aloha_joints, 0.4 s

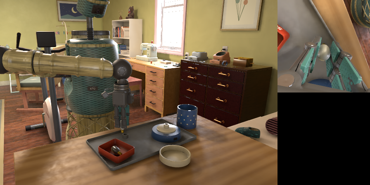R joints 103 18 83 106 101 84 -157, 627 131 64, 0 -1 -100, -90 44 0, 23. Torso joints 459. Camera 1493 42 443, -95 18 -27, 18 98 0
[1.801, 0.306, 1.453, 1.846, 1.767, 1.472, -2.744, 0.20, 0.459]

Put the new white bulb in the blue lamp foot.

[1.835, 0.219, 1.506, 1.739, 1.820, 1.530, -2.788, 0.15, 0.458]
